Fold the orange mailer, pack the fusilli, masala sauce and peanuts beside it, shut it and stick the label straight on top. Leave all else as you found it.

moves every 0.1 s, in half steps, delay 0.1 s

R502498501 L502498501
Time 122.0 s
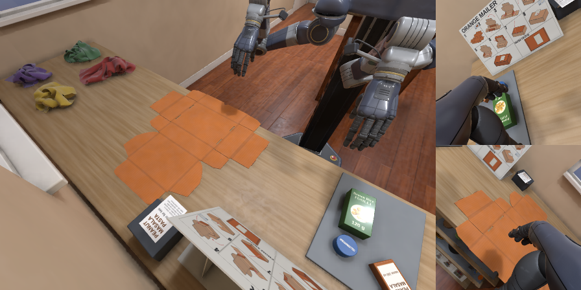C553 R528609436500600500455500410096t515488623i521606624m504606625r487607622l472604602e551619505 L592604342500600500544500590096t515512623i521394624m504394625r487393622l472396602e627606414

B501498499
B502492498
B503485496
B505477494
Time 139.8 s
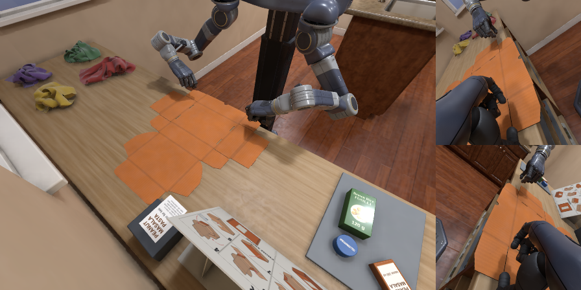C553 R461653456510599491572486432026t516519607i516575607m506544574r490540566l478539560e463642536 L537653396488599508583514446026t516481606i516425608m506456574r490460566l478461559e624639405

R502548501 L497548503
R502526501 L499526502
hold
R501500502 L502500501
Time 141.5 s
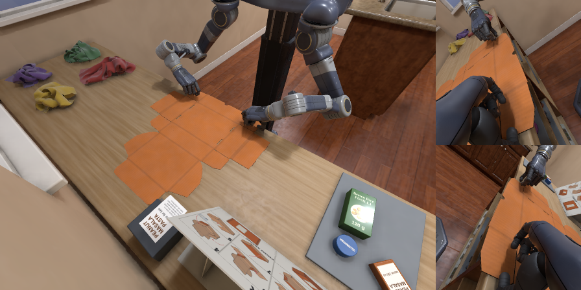C553 R464657454510599491572486432026t516519607i516575607m506544574r490540566l478539560e466645535 L534657398489599508583514445026t516481606i516425608m506456574r490460566l478461559e622642407

R510470497 L495468506e499484477
R513464494 L493464511e494484475
R515460489 L486460515e489484472
R523458485497500497500 L478458517501500504500e486486473
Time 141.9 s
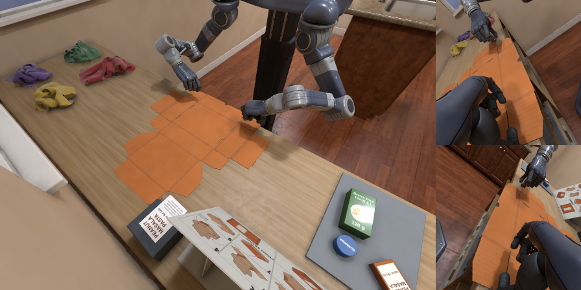C553 R467649452510599491572487432026t516519607i516575607m506544574r490540566l478539560e461641533 L532649400489599508583514445026t516481606i516425608m506456574r490460566l478461559e621638401

R530460481494500494500 L473460523504500507500
R535464477493500492500 L471464528505500509500
R538470474491500492500 L467470529505500509500
R539478471491500492500 L462478533507500510500
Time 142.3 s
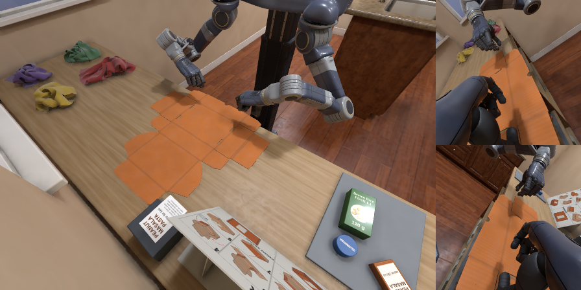C553 R474641447515598486571480433026t516519607i516575607m506544574r490540566l478539560e458641529 L525641406483598511582520446026t516481606i516425608m506456574r490460566l478461559e616637397

R543488468491500490500 L458486534507500510500
R546506465491502490500 L457506536507500510500
R548522466491500490500e528526487 L455524537506500513500e481528520
R543538470494500494500 L460540533
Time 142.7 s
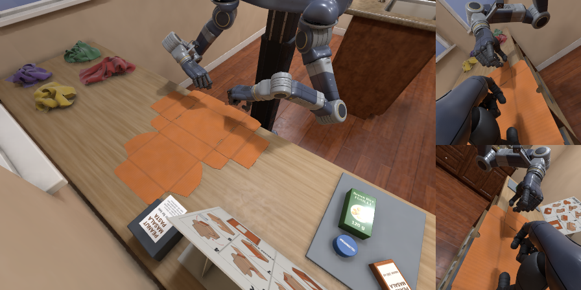C553 R484642438522595480570470435026t516519607i516575607m506544574r490540566l478539560e461645525 L515642414475596516580530447026t516481606i516425608m506456574r490460566l478461559e611641398

R534550475 L469550528
R526552482 L477550522
R517546488 L486544515
R511532495 L492532509500498500500
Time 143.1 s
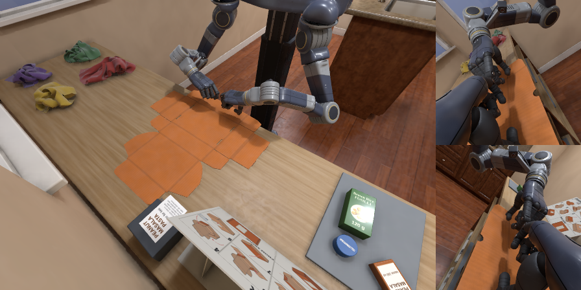C553 R490653434523595479569469435026t516519607i516575607m506544574r490540566l478539560e469650524 L509653418474595517579531447026t516481606i516425608m506456574r490460566l478461559e609646404

R506516498 L497518505
hold
R501492504 L502494499
R496472507i500502501 L507474496
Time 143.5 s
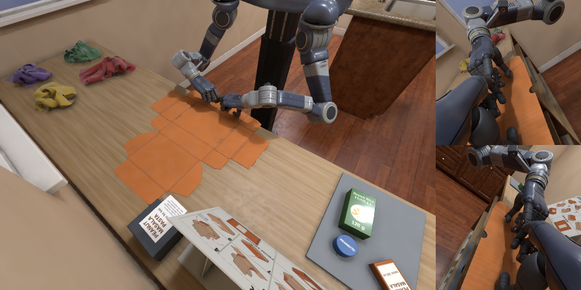C553 R490654434523595479569469435025t516519607i516574607m506544574r490540566l478539560e471651524 L509654419474595517580531448026t516481606i516425608m506456574r490460566l478461559e609647406

R489456512 L516456491
R477446520i500501500e457472503 L524444484e509472468
R468440526 L534440475
R457448536i500499500 L546448465
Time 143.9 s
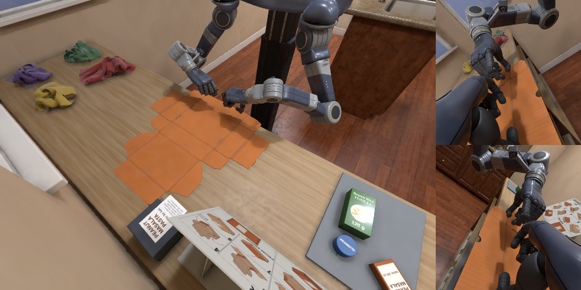C553 R485643437522595479569469435026t516519607i516576608m506544574r490540566l478539560e463646525 L514643415474595516580530448026t516481606i516425608m506456574r490460566l478461559e611642400

R446462542 L554462456
R426482533503500503500 L552482438499500498500
R410502521506500505500e469468514 L544502420498500494500e523474485
R403518511506500506500e467468508 L535518408495502491500
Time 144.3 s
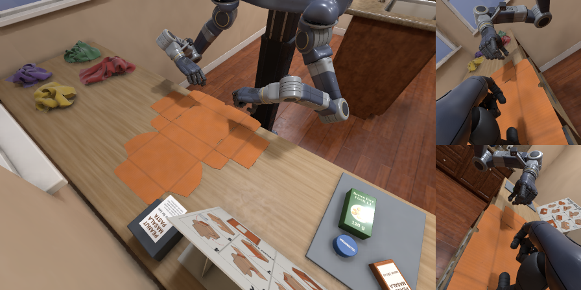C553 R469639445521596480569471434026t516519607i516575608m506544574r490540566l478539560e458641529 L524639401476596516580529448026t516481606i516425608m506456574r490460566l478461559e617638398

R402526507507500508500e468470499 L530526405493502492500
R403528504507500508500e469468493 L528528406493500492500
R403528504507500508500 L528526408495500489500
R403528504507500508500 L528528408493500490500
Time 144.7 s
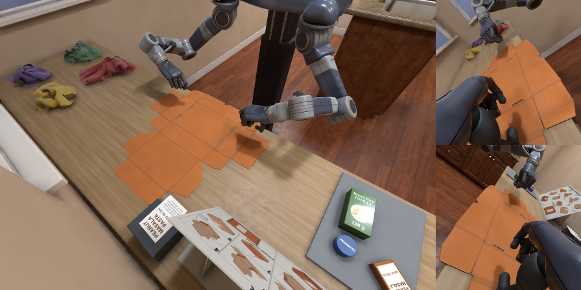C553 R450644446516597484571477433026t516519607i516575608m506544574r490540566l478539560e453636529 L530644382481597513581522446026t516481606i516425608m506456574r490460566l478461559e618634395

R405528504509500508500 L526530408493500492500
R419534502507500508500 L522534422494500494500
R438542502504500507500 L517542440496500493500
R469548501e496496493 L509546468e494498495
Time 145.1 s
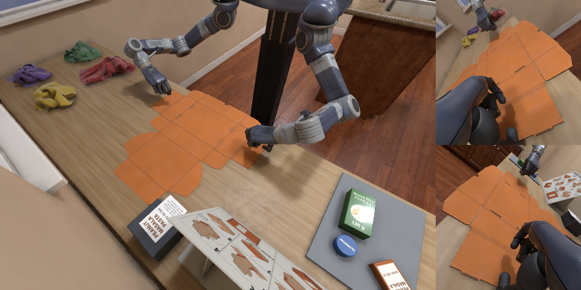C553 R429653446511599490572485432026t516519607i516575608m506544574r490540566l478539560e446629524 L535653362488599509582515445026t516481606i516425608m506456574r490460566l478461559e615628389

R494546500 L502544493e499508504
R502526501501500502500 L501528502
R502508501
hold
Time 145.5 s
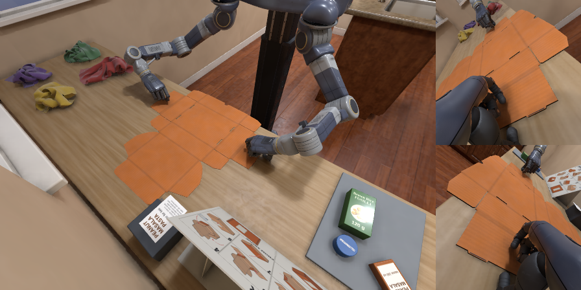C553 R427659446510599491572486432026t516519607i516575608m506544574r490540566l478539560e447630524 L536660361489599508583514445026t516481606i516425608m506456574r490460566l478461559e615629390

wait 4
L501498502
hold
hold
R501502502 L501502502
R501504502 L501504502
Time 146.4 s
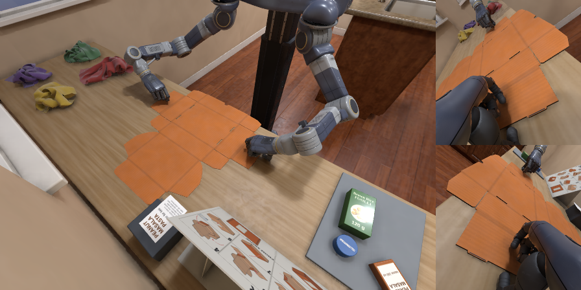C553 R427660446510599490572486432026t516519607i516575608m506544574r490540566l478539560e447630524 L535660361489599508583514445026t516481606i516425608m506456574r490460566l478461559e615630390

L501504502
hold
hold
R511472503t501499500 L501472510
R525446507 L503448524
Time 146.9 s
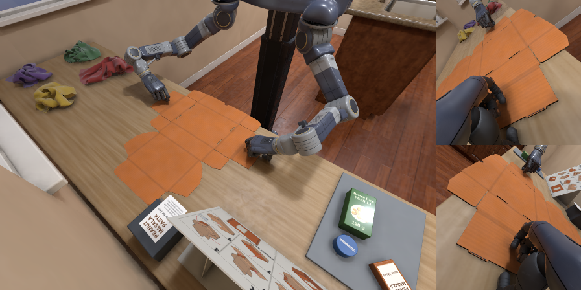C553 R428659446510599491572486432026t516519606i516575608m506544574r490540566l478539560e447630524 L535659361489599508583514445026t516481606i516425608m506456574r490460566l478461559e615629389

R556458519 L506458555
R585486526e538534536 L507486586e528524536
R599500530500502500500e550542539 L508500600
R599502530e554542534 L506504601
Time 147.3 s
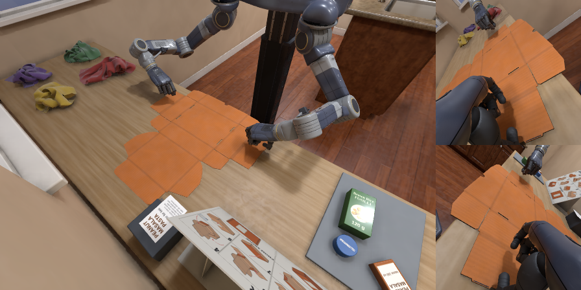C553 R442652450510599490572486432026t517518606i516575608m506544574r490540566l478539560e454635531 L536653375489599508583514445026t516481606i516425608m506456574r490460566l478461559e621633396

R594508528e556542525 L504508595
R584514522e556540519 L504514582500502500500
R554528513e547534511 L502528554
R525538505e535524504 L499538523
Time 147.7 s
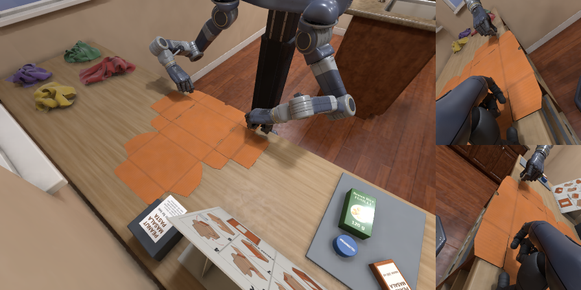C553 R461655455509599490571486431026t517518606i516575608m506544574r490540566l478539560e466644536 L537655394488599507582514445026t516481606i516425608m506456574r490460566l478461559e623641406

R506528500e517512501 L499528504
R502510499
hold
hold
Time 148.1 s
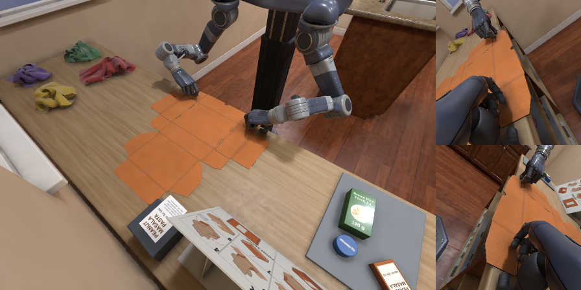C553 R462660456510599491571486431026t517518606i516575608m506544574r490540566l478539560e468646536 L537660395489599508582514445025t516481606i516425608m506456574r490460566l478461559e623642408

R508500498 L496500507t500501501
R515498493t501501500 L491498511
R514498492 L491498511
R511498495t500501500 L492500509
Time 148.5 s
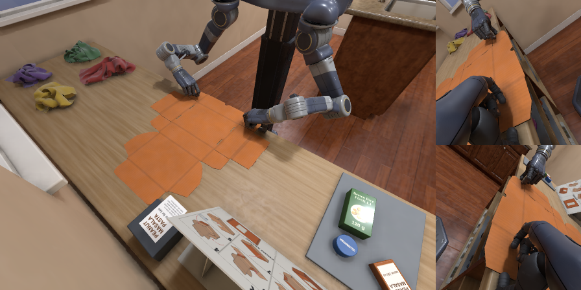C553 R464660454510599491571487431026t517518606i516575608m506544574r490540566l478539560e468646535 L535660397489599507582513445027t516482607i516425608m506456574r490460566l478461559e623643408

R510498497t499501500 L494500508
hold
R506498498t499502499 L497498505t501498499
R505494496 L497494505
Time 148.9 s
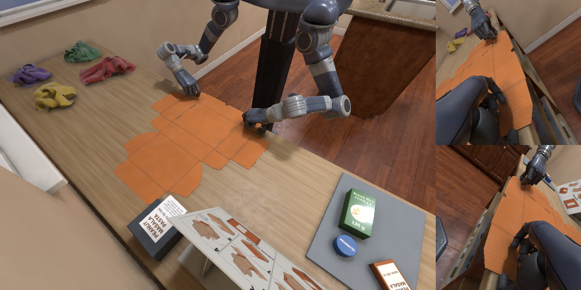C553 R465659454510599491571487431028t517517607i516575608m506544574r490540566l478539560e468646535 L535659397489599507582513445028t516484608i516425608m506456574r490460566l478461559e622643408

R505486496t499503499 L498488507t501497498
R508478498 L496480507
R510472497t499504498 L494472508t500496498
R513468494 L493466511t500495498
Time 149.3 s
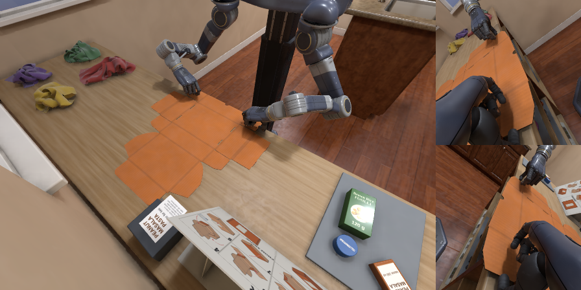C553 R465655454510599491571487431028t516516608i516575608m506544574r490540566l478539560e466645534 L535656397489599507582513445029t517484607i516425608m506456574r490460566l478461559e622641406

R516464491t500505498 L488462514
R523460487t500505497 L481460518t500495497
R530458481497498497500 L474458525504500505500
R536460474494498494500t501505498e478490484 L468460531506500506500t500495498
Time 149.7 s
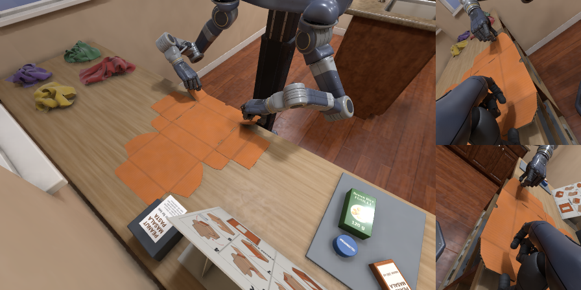C553 R468646451510599490571486431026t515518606i516575608m506544574r490540566l478539560e461642532 L532647400488599508583514445027t517482606i516425608m506456574r490460566l478461559e620638400

R539468471491500492500t502504499 L462468534507502508500
R543478468491500490500 L459476536507502510500
R546484465492498488500t502500500 L457486536508500512500e476508497
R546492465492498488500 L455494537508500512500t501501501e479512500
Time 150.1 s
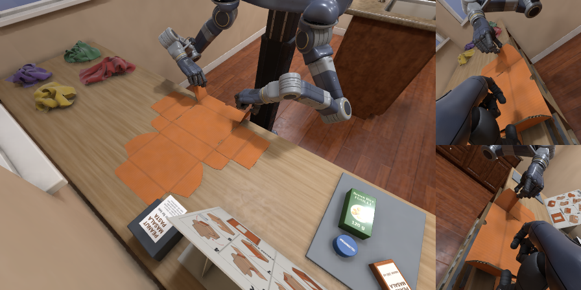C553 R475640445515598485571479432022t516522604i516575608m506544574r490540566l478539560e458641529 L524640406483598511581521446022t516477604i516425608m506456574r490460566l478461559e616637397

R548510465490500488500t501498501 L453510539508500512500t500503502
R550528464491500490500t501497502 L453528539508500512500t500504502
R545544468492500494500t501495502 L458544534t500505502
R537550476t500497502 L467550529t500503501
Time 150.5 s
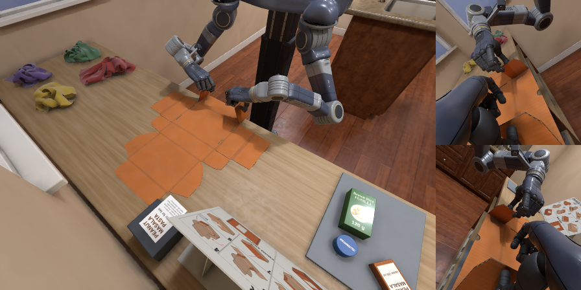C553 R486645436522595479569470434024t517520606i516575608m506544574r490540566l478539560e464648524 L513645415475595517579530447025t517480606i516425608m506456574r490460566l478461559e610643401

R526550484e537522503 L477550522501500502500
R517544488t499498501 L486544515t499502501
R510532493 L492532509
R505520496t499499500 L495518504
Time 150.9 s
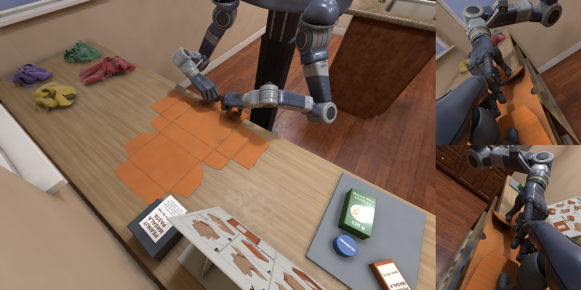C553 R491654433522595478569469434026t517518607i516575608m506544574r490540566l478539560e470651524 L509654418475595517579531447027t516482607i516425608m506456574r490460566l478461559e608647405

R502506501
R501492504 L502492501t500499500
R496474507i500502500 L510472497
R489456512 L514456492e506478471
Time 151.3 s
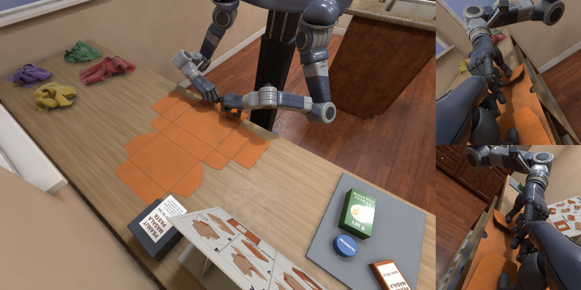C553 R490654433522595478569469434027t516518607i516575608m506544574r490540566l478539560e472652524 L509654418474595517579531447027t516482607i516425608m506456574r490460566l478461559e608648407

R479444519t500501500i500500499 L524446484e510472465
R468442526 L535440477t500500499
R457448536 L546448465
R446462542 L553462455
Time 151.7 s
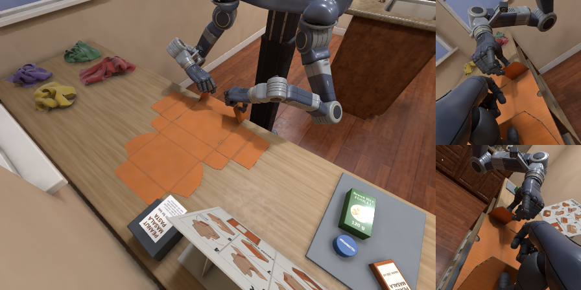C553 R483641439522595478569469434026t516518607i516575607m506544574r490540566l478539560e463646525 L517641412474595517579531447026t516482606i516425608m506456574r490460566l478461559e612642400

R427484535502500501500i500500501 L550482437499500496500
R411502523506500505500e467466514 L543502420496500493500
R403516511508500506500e463464509 L535518408496500493500
R401526505509500508500e466468500 L530526405495500491500
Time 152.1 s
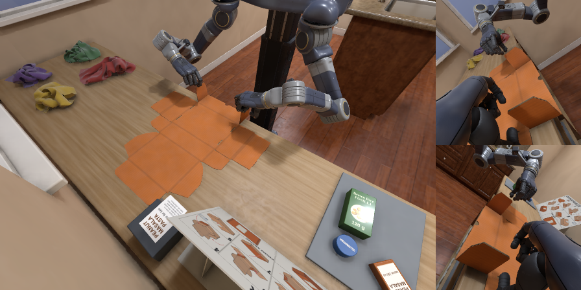C553 R464640445520596481569473433026t516518607i516575608m506544574r490540566l478539560e457640529 L526641395477596515580527447026t516482606i516425608m506456574r490460566l478461559e616638398

R403528504507500508500e469470495 L528528406493500492500
R404528506507500508500e469468493 L526528406493500492500
R403528504507500508500e467466487 L526528408493500490500
R405528504507500508500e468466485 L527528410493500490500
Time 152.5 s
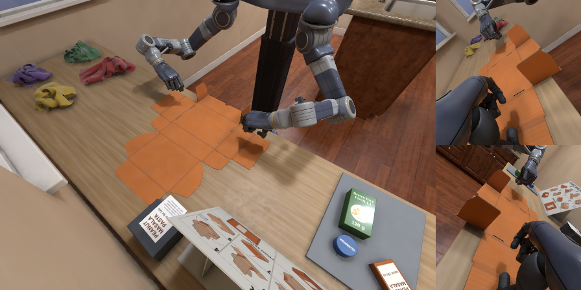C553 R442647446515598487571480432026t516518607i516575608m506544574r490540566l478539560e450633527 L532647374484598511582519446026t516482606i516425608m506456574r490460566l478461559e616631392

R420536504507500508500e474472485 L522536422494500494500
R438542502504500507500 L517542438494500495500
R467546502502500506500 L511546467
R492544500 L504544493
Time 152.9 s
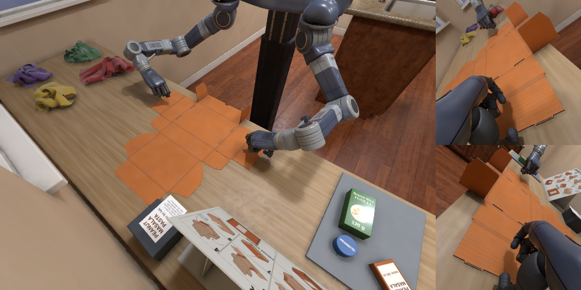C553 R428656446511599490572485432026t516518607i516575608m506544574r490540566l478539560e447630524 L536656360488599508582515445026t516482606i516425608m506456574r490460566l478461559e614629389

R504528501 L501528502
L501508502499500498500
Lt501500500
Rt501500500
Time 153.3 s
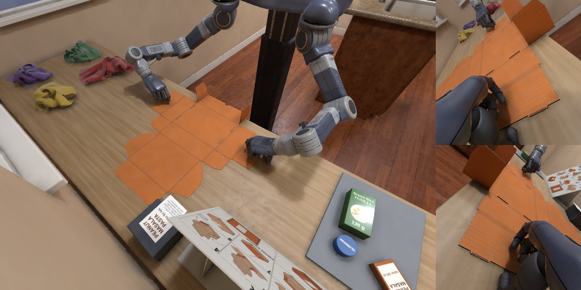C553 R428660446510599490572486432026t516519607i516575608m506544574r490540566l478539560e448631524 L535660360489599508582514445026t516482606i516425608m506456574r490460566l478461559e614630390

Lt502500500
hold
R505500496 L499500504t501500501
R512498490 L496500507e502498499
R515498487 L491498511501498502500e502498499
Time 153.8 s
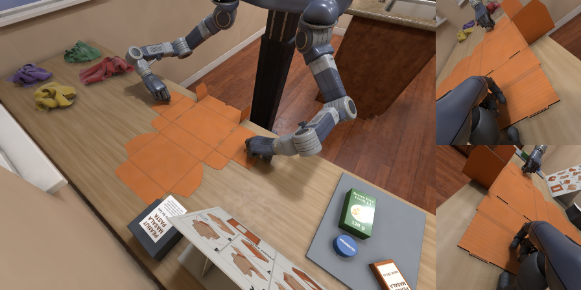C553 R429660445510599490572486432026t516519606i516575608m506544574r490540566l478539560e448631524 L535660361489599508582513445026t517482606i516425608m506456574r490460566l478461559e614630390

R514498490 L488498510t499500500
R510498493 L492500509t499500500
L494500506
R508498498 L495498506
